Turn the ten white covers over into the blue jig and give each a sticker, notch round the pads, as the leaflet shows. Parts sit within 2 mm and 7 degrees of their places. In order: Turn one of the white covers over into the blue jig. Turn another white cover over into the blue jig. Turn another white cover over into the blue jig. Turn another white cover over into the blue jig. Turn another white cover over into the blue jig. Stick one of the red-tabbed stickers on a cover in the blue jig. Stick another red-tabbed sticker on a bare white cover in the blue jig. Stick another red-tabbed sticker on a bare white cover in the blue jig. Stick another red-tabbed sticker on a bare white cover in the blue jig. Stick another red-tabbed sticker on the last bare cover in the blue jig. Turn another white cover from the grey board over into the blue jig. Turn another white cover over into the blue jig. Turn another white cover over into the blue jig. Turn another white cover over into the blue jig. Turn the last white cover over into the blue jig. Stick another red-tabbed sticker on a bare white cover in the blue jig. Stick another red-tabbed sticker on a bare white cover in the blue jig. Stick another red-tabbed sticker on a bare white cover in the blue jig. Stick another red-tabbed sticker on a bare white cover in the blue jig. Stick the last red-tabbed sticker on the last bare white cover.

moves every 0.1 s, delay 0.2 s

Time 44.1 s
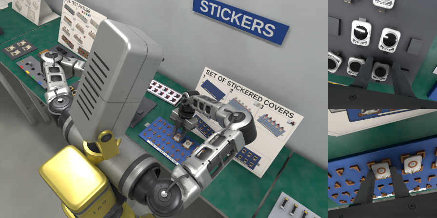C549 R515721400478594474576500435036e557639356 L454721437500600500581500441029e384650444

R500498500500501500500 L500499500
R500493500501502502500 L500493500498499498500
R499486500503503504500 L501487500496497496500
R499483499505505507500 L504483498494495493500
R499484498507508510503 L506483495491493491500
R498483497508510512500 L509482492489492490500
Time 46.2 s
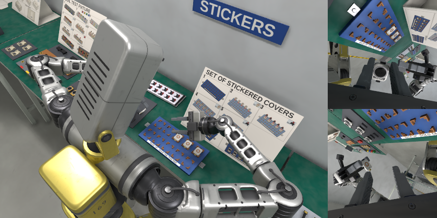C549 R508687394415540534501566425039e577653307 L480690415562558447574434513029e374650439

R493485498504504518500 L518488485483496493500e511506506
R493486499504504519500 L518489485483497493500e511506507
R493488500504503519500 L517490485483497493500
R493490500504502518500 L516491486483498493500
R492492502504502517500 L513493489484499494500
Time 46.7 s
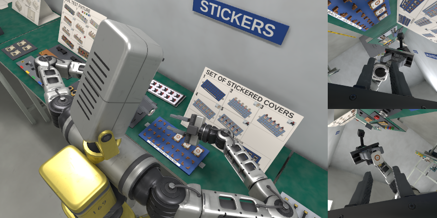C549 R505679392410506544471567432039e575664300 L490683406572530438562433540029e380653442

R492494503504501516500 L510495492485499495500
R494497503503501513500e493517505 L507497494488499496500
R496499503502501509500e495511504 L504499496492500497500
Re497507503 L502500497496500498500
hold
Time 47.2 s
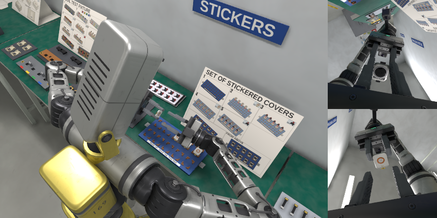C549 R501675394415476546449559437039e571677301 L497679401576504435554441560029e385661444

hold
hold
R494498503
R488497506500499500500
R488498507
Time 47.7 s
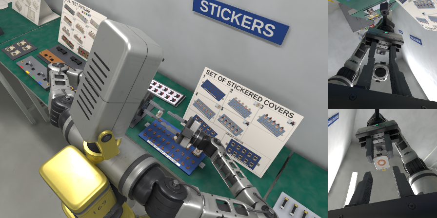C549 R500675394416472546447558438039e570678301 L498679400576500435553443562029e386663444

R492500506
R495500504e496508503
R497500502
R499500501
hold
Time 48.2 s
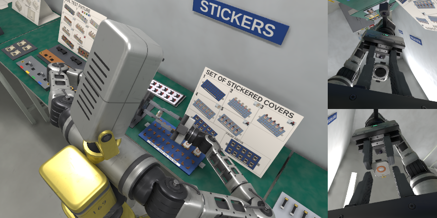C549 R495674397415472545447558437039e569681305 L498679400576500435553443562029e386663443

R500500500501500500488
hold
hold
hold
L500500500500500500507
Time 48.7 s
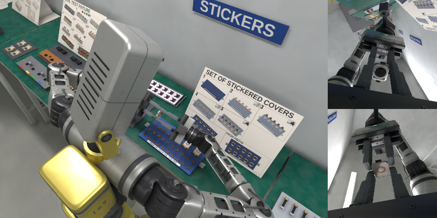C549 R495674397415472545447558438029e568682306 L498679400576500435553443562029e386663443

hold
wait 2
R501500500 L499500501
R505500496499500498500 L494500505502500500500
R509501493498500495500 L490500510505500501500
R509502493498500490500 L488501511509500503500
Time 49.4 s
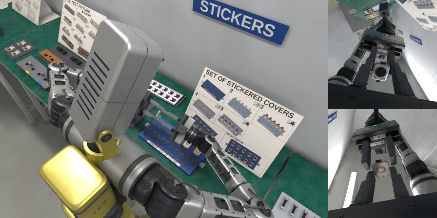C549 R495674397415472545447558438029e568682306 L497679400576500435553443562036e386663443

R507504496497499485500 L489503512514501505500
R506506499496498483500 L489505514517502506500
R506508501496498482500 L488506517518502506500
R505510503496497481500 L486508519518502507500
R504511504496497481500 L486509520517503507500
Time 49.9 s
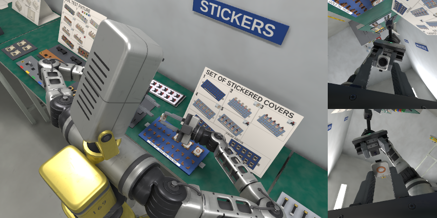C549 R500676395411493545461565434029e573671303 L491681407575519436558435549036e380656442

R504512505496496482500 L487510520517504507500
R504513505495496482500e504472517 L487511521518504507500
R503514506495495482500 L486511521517505507500
R503514507496494482500 L486512521517505507500
R503515507495494482500 L487512522517506507500
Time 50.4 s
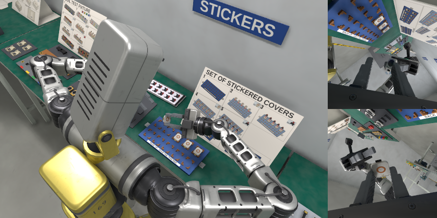C549 R502682397412528538490568427029e576657309 L484686418567549443569431522036e376651440

R502516507495494483500 L487513522516507508500
R501517508495493483500 L487514521516507508500
R502517508495493483500 L487514521516507508500
R502517508494492483500 L487514521515507508500
R501518508494492484500e487479532 L488515520515508509500e507495505
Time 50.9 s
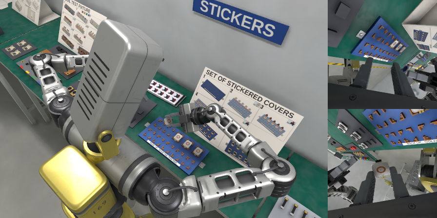C549 R503691401423559524521559422029e575645323 L476693429552573456579439492036e377649440

R501519508494492484500e484482534 L488516520515508510500
R501519508493491484500 L489515519514508510500
R501519507493491485500 L489516517514509510500
R500520507493491485500 L490517517514509510500
R500521507492490486500 L491518516513509511500
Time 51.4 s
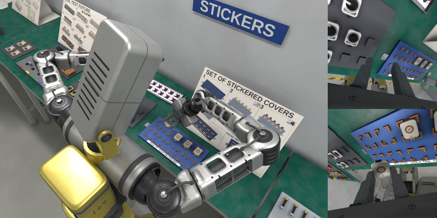C549 R504701405442582505549539422029e567636341 L469701441532591473585460465036e381647443

R500521506492490486500 L492519514512510511500
R500520504492491487500 L494518511511509510500
R500518503492492489500 L495516507510508509500
R500515502494493492500 L497513504508506508500
R500511501496495494500 L499510501505504506500
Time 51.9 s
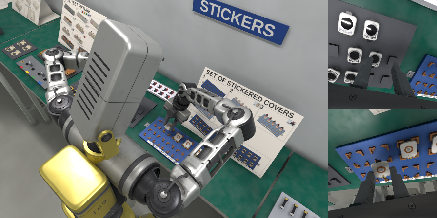C549 R504712408467593483570512429029e554636358 L465711449510599492581488443036e388648446

R500506500 L500505500503502503500
hold
R500500500500500500500 L500500500500500500500
hold
R500500500 L500501500
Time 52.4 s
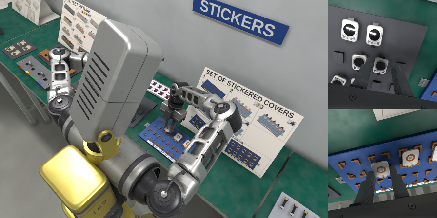C549 R504717409477594474575500434029e548638364 L464715450500600501578500437036e392648448

R500504500 L499506500
R500507499 L499512499
R500507500 L500512500
R500506500 L500510500
R500505500 L500507500
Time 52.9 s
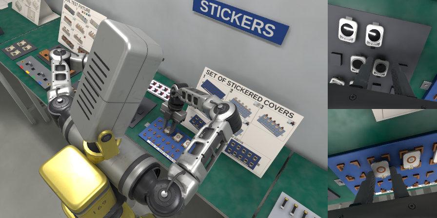C549 R504719409477594474576500434029e548639364 L464719450500600500578500437036e393649448

R500503500 L500505500
hold
R500501500
R500500500500500500507 L500500500500500500491
hold
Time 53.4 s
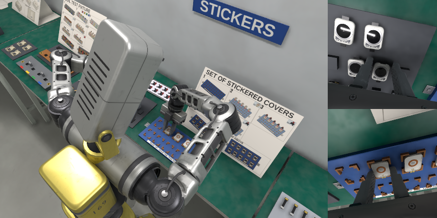C549 R504721409477594474575500434029e548640365 L464722450500600500578500437036e393650448

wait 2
R500499500 L500499500
R500493500501501501500e502492497 L500493500498499498500
R500487499503503504500 L501487499496497496500
R500484498505506507500 L502483496494494493500
R500483497507508510503 L505482493491492491500
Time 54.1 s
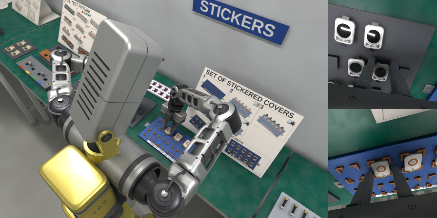C549 R504720409476594475575501434036e548639364 L464720450501600499578498438029e392650448

R501482496509509512500 L507482489489491490500
R501481495509510514500 L509481487488491489500
R500481493508510515500 L510481484487491489500
R500481492507510515500 L511482482487491490500
R501480492507509515500 L512482481487491490500
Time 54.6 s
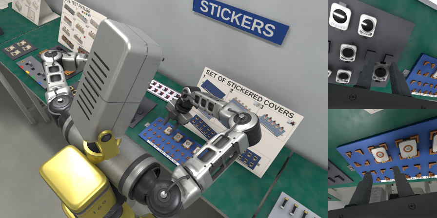C549 R504710407456589493562525425039e561636351 L467710445520597483584475452029e385649445

R501481492507509515500 L513482480486492490500
R500482491506509515500e516509465 L513482479485492491500
R500481491506508516500e513511467 L514483479485492491500
R500481491506508517500 L514483479485492491500
R500481492506507517500 L514484477484493492500
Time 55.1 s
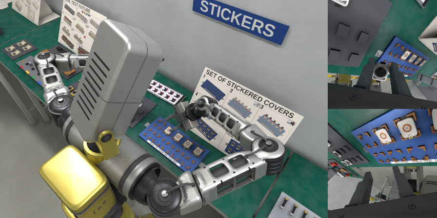C549 R505700402433573514537549421039e572641332 L473700435541584465583449477029e380649442

R500482492505507517500 L515485477484493492500
R500483492504507517500 L515485478484493492500
R499483492505506518500 L515485478484494492500
R498483492505505518500 L515485477483495492500
R498484493504505518500 L515486477483496493500e502503502
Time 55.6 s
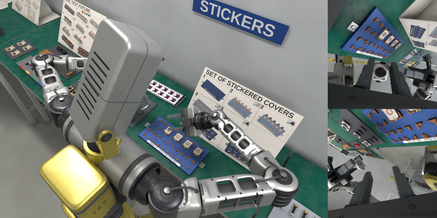C549 R505689398417546532507564424039e576651314 L482691422559563450575434506029e378650441

R498485493504505518500 L514487479483496493500e504504502
R498486494504504518500 L514488479483496493500e506505503
R497487496504503518500 L514489480482496493500e507509503
R496488497504503519500 L514490481482497494500
R496489498504503519500 L513491483482498494500
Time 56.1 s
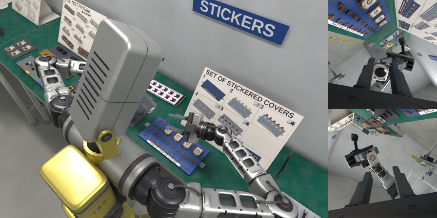C549 R504680394410513543477568430039e575663303 L490684410571536439564431534029e380653442

R496492500504502517500e493521498 L511493486484499494500
R495495502504501515500 L509496489486499495500
R495497502503500512500 L506497492488499496500
R496498502502500509500 L503498495491500497500
R498499501501500505500 L502499498496500498500
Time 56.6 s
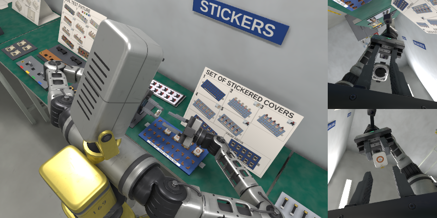C549 R501675393413480546452561436039e572675300 L497680401576508435555439557029e384661443

L501500500499500499500
R499500500 L500500500
hold
R499500501
R494499504
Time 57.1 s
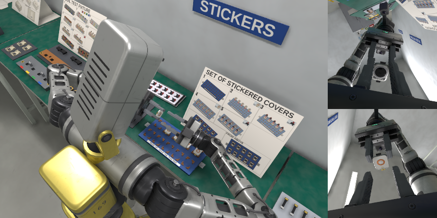C549 R500675394416472546447557437039e570679301 L498679400576500435553443562029e386664443

R489498507
R489498508500500501500
R492499507
R496500504
R497500502
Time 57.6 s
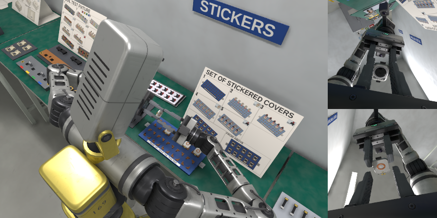C549 R497674396416472546447557437039e569681305 L498679400576500435553443562029e385664443

hold
hold
R500500500500500500488
hold
hold
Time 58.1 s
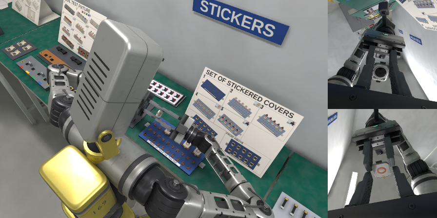C549 R495674398416471546447557437039e569682306 L498679400576500435553442562029e385664443

hold
L500500500500500500507
hold
R501500500500500499500 L499500501
R505500496499500497500 L494500505502500501500
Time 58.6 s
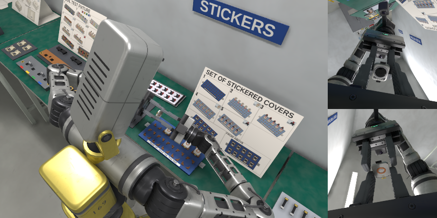C549 R495674398416471546447557437029e569682306 L498679400576500435553443562036e385664443

R509501493498500495500 L490501510505500502500
R508502494498500490500 L490502513509500503500
R506504497497499485500 L492504517514501505478
R504506501496498483500 L492506522517501506500
R503508504496498482500e510469509 L493508526517502506500
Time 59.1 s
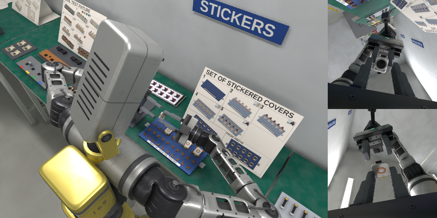C549 R498675395413483546454561436029e571677303 L494680405576510435555438556036e382661442

R502510506496497481500 L493510529517503507500
R501511507496497481500 L494511532518503507500
R500512508496496482500 L494512534518503507500
R499513509496496482500 L494512534517504507500
R498514510496495482500 L495513536517505507500e509491506
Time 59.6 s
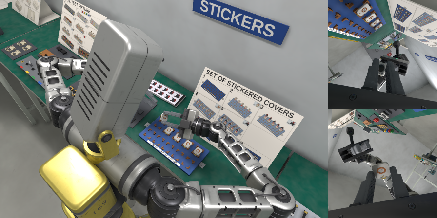C549 R499680398411518542480568429029e576661308 L490685421570540441566431531014e380654442

R498514511495494482500 L495514537517505507500
R498515511495494482500 L495514537516506507500
R497516512495494482500 L495515537516506508500
R497516512495493483500e488472534 L496514536516506508500
R497517512495492483500e485475535 L496515536516507508500
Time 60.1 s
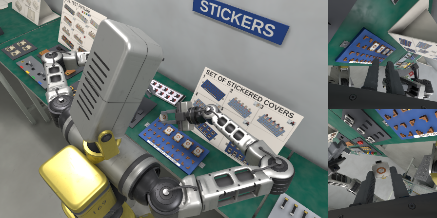C549 R498688404419550529511563423029e575647323 L486692441557566451577436502014e386651445

R497517512494492483500e483480534 L495516536516507509500
R496518512494492484500e479483536 L496516536515507509500
R496519512494492484500 L497515535515508509500
R496519512494491484500 L497516533515508510500
R497519511493491485500 L497516532514509510500
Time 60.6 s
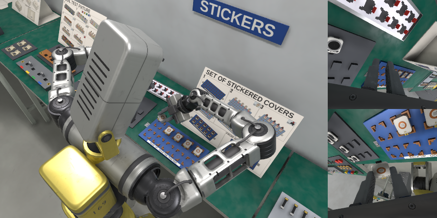C549 R496698411436576511541546421029e566635342 L484701461539586467584452474014e396649449

R497520511492491486500 L497516530513509510500
R497521510492490486500 L498516527513509511500
R496521508492490486500 L498515524513509511500
R497520507492491487500 L498514519512508510500
R498519505493492489500 L499512513510507509500
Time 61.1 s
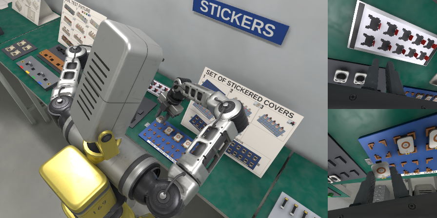C549 R495709417459591489565520426029e550633361 L482710478516598486584479450014e409648452

R499515503494493492500 L500509507508506508500
R500511501496495494500 L500506503505504506500
R500506500 L500503501503502503500
R500501500500499499500
L500500500
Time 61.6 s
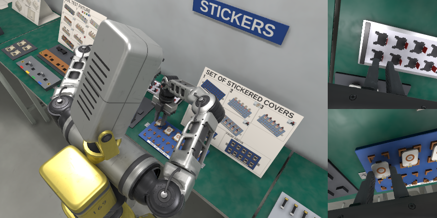C549 R494717418477594474575500434029e535638372 L482715483500600499580499439014e417648452

hold
R499501500 L500501500
R500504500 L501508500
R500508499 L501514500500499500500
R500508500 L500514500e502501500
R500506500e498502501 L500510500e504501499
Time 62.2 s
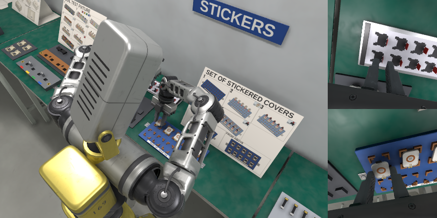C549 R494718418478594474576500435029e535638372 L482716483500600500579500439014e418649452

R500504500e497499502 L501506500
R500503500 L500505499
L500502500
R500501500
R500500500499500500507 L500500500500500500486
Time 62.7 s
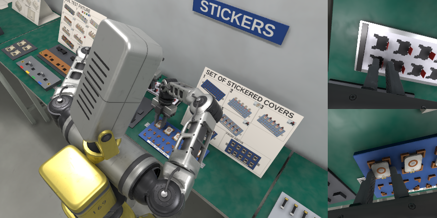C549 R494721418478594475576500435029e534639373 L482722483500600500580500440014e419650452

hold
hold
hold
R500499500 L500499500
R500493500501500501500 L500493500500498500500
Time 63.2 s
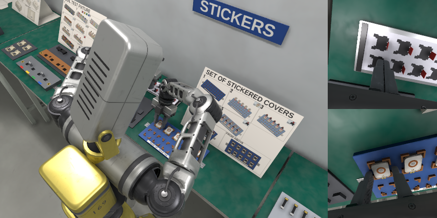C549 R494721418477594474576500435036e534640373 L482722483500600500580500440000e419650452

R502486498502501503500 L500486498500495500500
R506482492503504507500 L502483493500490500500
R512482485504506510503 L503487488499485500500
R518481479505506511500 L504489483499482500500
R522480472504506512500 L505489477500482500500
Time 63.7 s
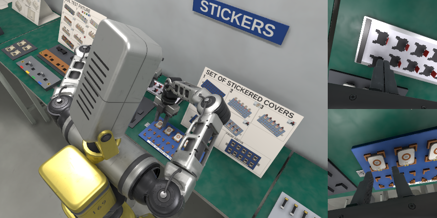C549 R496715416470593478573508432036e539636370 L483716481500600500586500449000e418648453

R525481469504506512500 L506490473500482500500
R526484468504506511500e538495451 L507492470500481500500
R526485468503505511500e532498451 L508493469500481500500
R526485467502505511500e528503449 L507494467499481500500
R527486467502505511500e524506447 L508496466499481500500
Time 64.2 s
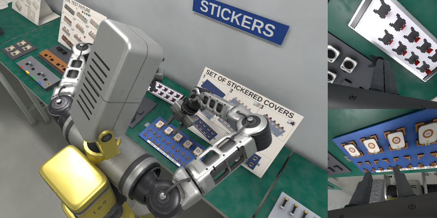C549 R509705400449585491560529426039e563632347 L486711467500600500598500483000e416645452

R527487467502505510500e519508446 L508496466500481500500
R527487467502504510500e514509447 L508497465500482500500
R527487467502504511500e509510449 L508499465499481500500
R527488467502504511500e505511449 L508500466499481500500
R527488466502504511500e501512451 L508501467499481500500
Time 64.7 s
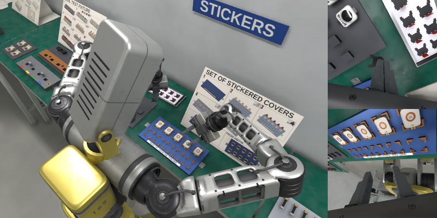C549 R524697382432573501546543422039e575635317 L490709448500600501598500518000e418643452

R526488466502504512500e497510455 L508503468500481500500
R527489467502504513500 L507505469500481500500e517498498
R527489468501504513500 L506506472499481500500e516500498
R525490469501505513500 L506508475499482500500e515502498
R520493475501504513500 L505511481499483500500
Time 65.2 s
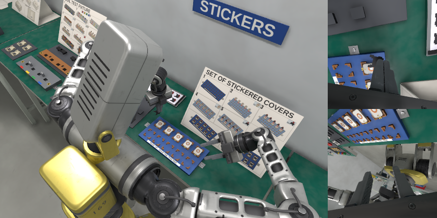C549 R539691363417555511527556421039e575641290 L495710430500600500585500552000e426642452

R514495483501503512500 L504511486500485500500
R508497491501502509500 L502511492500488500500
R504498495501501506500 L500509496500492500500
R502499499500501503500 L500505499500496500500
R500500500
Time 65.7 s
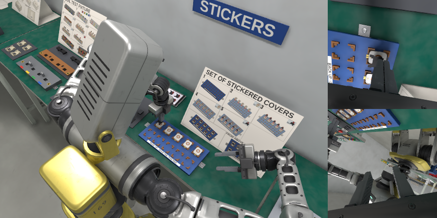C549 R547687353409537518510561422039e572645280 L497716422500600500568500574000e433644451

L500500500
hold
L500501500
L501504501500499500500
L501507502
L501506502
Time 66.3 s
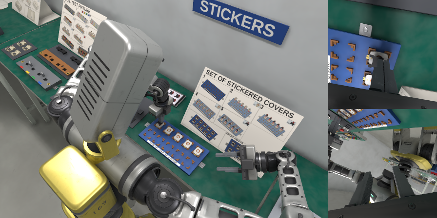C549 R547687353408535518508561421039e572645279 L497717422500600500566500575000e433645451

L500504501
L500504500
L500504500
hold
L500501500500500500514
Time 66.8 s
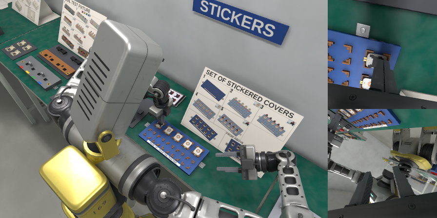C549 R547687353408535518508561421039e572645279 L497720422500600500565500576000e433647451

hold
hold
hold
L500499500
L500491500500501500500
L499484501500504500500
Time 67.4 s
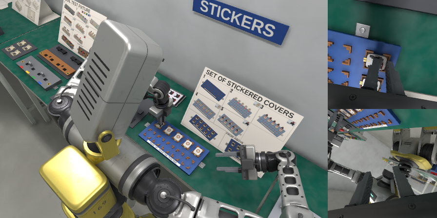C549 R547687353408535518508561421039e572645279 L497720422500600500565500576014e433647451

L499484505500509500500
L499488509500514500500
L498491515500517500500
L498492520500519500500
L498493524500519500500
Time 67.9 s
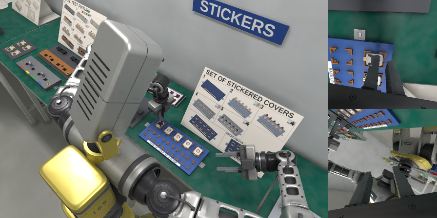C549 R547687353408535518508561421039e572645279 L497714425500600500577500564014e431644451

L497495526500519500500
L496496528500519500500
L496497530500519500500
L497499530500519500500
L496500531501519500500
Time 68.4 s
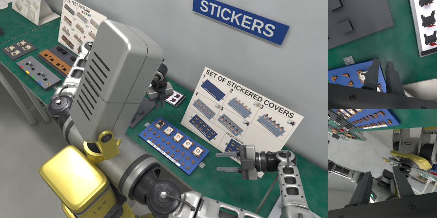C549 R547687353408535518508561421039e572645279 L495710439500600500595500532014e425643452

L496500531501519500500
L496501531500519500500
L497502531500519500500e498499500
L497502530501519500500
L497503529501519500500
